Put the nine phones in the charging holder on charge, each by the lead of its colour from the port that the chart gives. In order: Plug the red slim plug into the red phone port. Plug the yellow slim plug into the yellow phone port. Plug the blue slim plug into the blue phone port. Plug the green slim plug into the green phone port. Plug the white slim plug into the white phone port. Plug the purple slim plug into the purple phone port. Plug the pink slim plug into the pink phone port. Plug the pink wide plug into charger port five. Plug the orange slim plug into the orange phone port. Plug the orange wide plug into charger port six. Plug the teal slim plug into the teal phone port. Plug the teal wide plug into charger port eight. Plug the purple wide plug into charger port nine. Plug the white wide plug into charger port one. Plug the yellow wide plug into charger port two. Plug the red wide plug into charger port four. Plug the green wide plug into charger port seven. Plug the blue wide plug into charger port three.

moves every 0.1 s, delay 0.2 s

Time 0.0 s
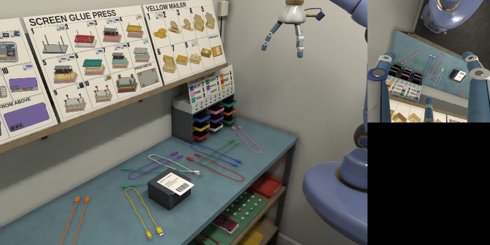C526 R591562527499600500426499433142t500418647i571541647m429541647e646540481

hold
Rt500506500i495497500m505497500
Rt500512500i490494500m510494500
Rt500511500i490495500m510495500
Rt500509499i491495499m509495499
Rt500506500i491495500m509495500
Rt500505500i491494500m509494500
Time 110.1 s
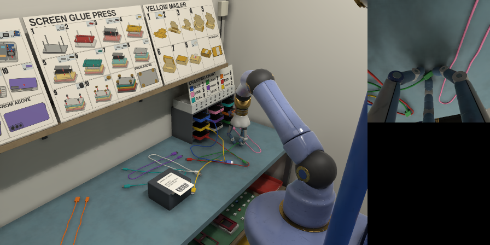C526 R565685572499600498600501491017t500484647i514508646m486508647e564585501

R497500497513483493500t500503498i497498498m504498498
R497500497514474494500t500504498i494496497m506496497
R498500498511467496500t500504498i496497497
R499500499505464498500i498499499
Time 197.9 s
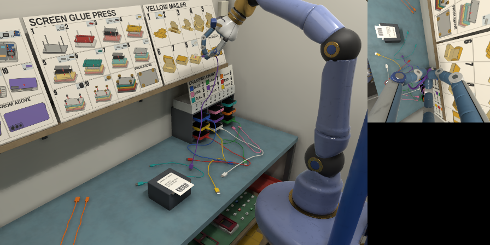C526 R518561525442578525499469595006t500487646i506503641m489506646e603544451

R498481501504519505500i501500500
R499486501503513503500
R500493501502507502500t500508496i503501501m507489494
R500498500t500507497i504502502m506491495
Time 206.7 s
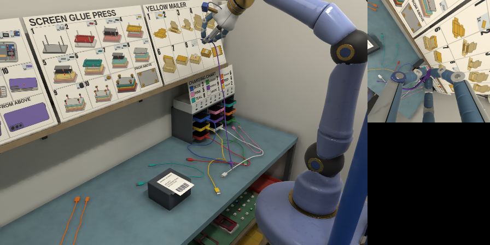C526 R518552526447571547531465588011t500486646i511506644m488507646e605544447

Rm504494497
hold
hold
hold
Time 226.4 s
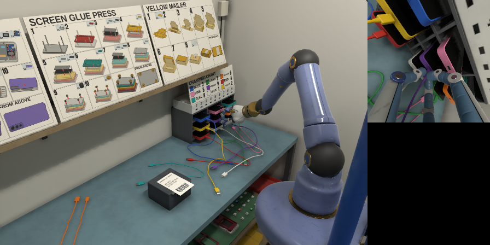C526 R549667596439553558541458581007t500485646i504501640m487507646e603570510

Rt500493500i510506504m493504500
Ri510507506m495503501
Ri508506505
Ri506504503
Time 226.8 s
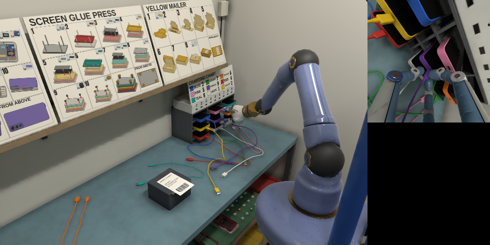C526 R549667596439553558541458581021t500478646i511506642m482510646e603570510

R500500500i506503502
Ri506504502
Ri506504502
Ri506504502
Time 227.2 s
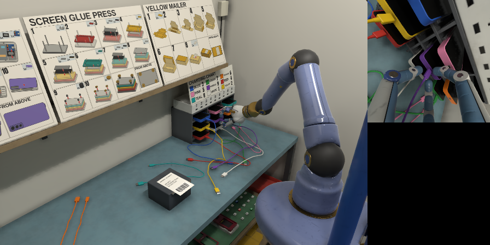C526 R549667596439553558541458581027t500477646i517510646m481511646e603571510

Ri506504502
R502499499i506504502
R504499496i506504502
R508500492
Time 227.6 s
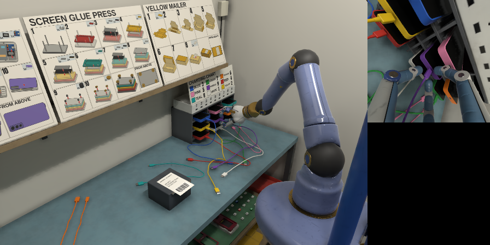C526 R549667596439553558541458581029t500477646i519511646m481511646e603570509

R511500490i499499499
R510499491i497498499
R507499494i497498499
R504500497
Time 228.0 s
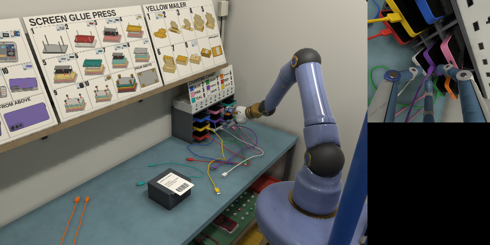C526 R553667593439553558541458581032t500477646i523513647m481511647e604568507

hold
Ri499499500
hold
hold
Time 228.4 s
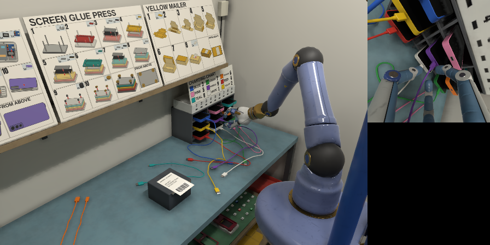C526 R554667591439553558541458581030t500477646i520511647m481511647e605568507

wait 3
R507495495499499499500t500504500i495497500m504498500
R516490490497499497500
R526485487496499494500t500504501i495497500m504498500
R533485489494498492500t500504501m503498500
R538491501492498491500t500503499i495497498m504497498
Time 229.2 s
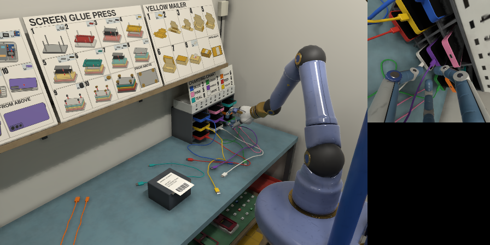C526 R559664588440557556539459583022t500480646i516509647m484510647e607563502

R539500515491499490500t500502500i499500500m501499500
R536512523490499489500
R529520523490499489500
R514526517492500491500
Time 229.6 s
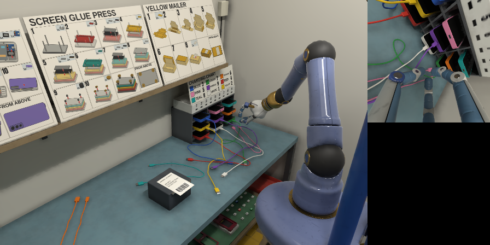C526 R576662590447570548532464588015t500484647i513507646m486508646e609563502

R501528510495500494500i501500500
R496524506497500496500
R496517503498500497500
R497508501
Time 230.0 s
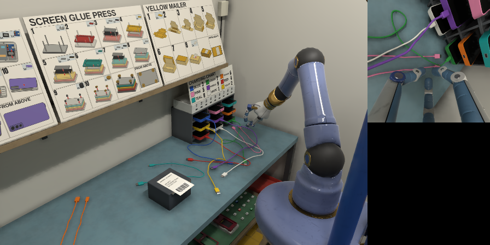C526 R581674597455581539527471592016t500484647i514508647m486508647e605571510

R499502500
hold
hold
hold
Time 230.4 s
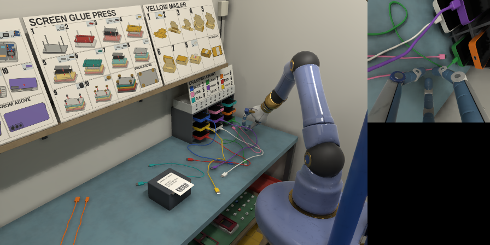C526 R580677597457582538527471592017t500484647i514508647m486508647e604572511

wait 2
R498508502
R497516503
R497517504
R497514502
R498507501
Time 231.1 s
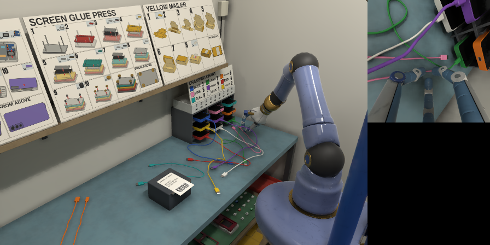C526 R579682598457582538527472592017t500484647i514508647m486508647e604576514

R500502500
hold
hold
Rt500498500
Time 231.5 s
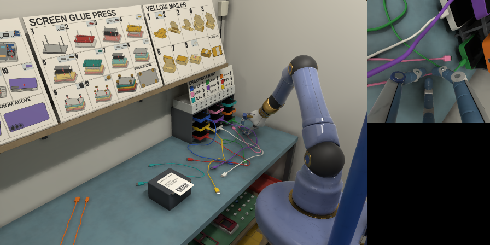C526 R579684598457582538527472592015t500485646i514508647m486508646e604577515

Rt500502500i497499500m502499500
Rt500504500i495497500m504498500
R501501500
R505500498t500504501i495497500m504497500
R510500494t500504501i495497500m504497500
R515500490t500504500i495497499m504497500
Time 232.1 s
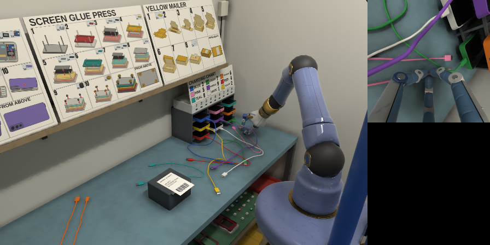C526 R580685598457582538527471592004t500490647i508505647m491506647e605577515

R520500488t500505500i495497500m504497500
R522499487t500506500i494497499m505497500
R522500487t500506499i493496498m506497499
R522500487t500507499i494496498m507496499
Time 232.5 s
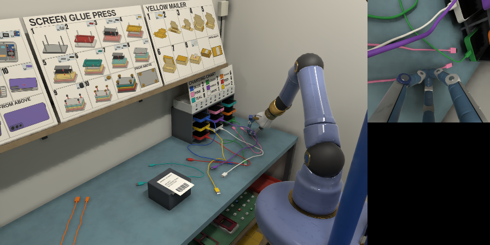C526 R588684593457582538527471592000t500493648i506504649m492504648e610574512

R522500487t500506497i492494496m507495496
R519501488t500511494i487491492m512492492
R516501491t500512494i485490491m513491492
R512500493
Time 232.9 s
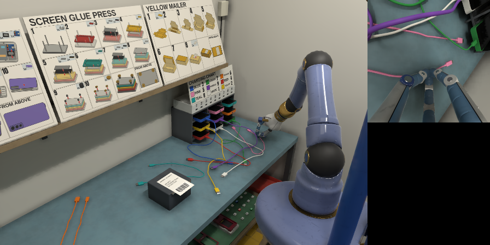C526 R598685587457582538527471592000t500495648i506504649m494504649e616571510

R509500495
Rt500506496i491494494m508495494
R501500499t500495497i502500496m498500496
Rt500487498i509504497m491504497
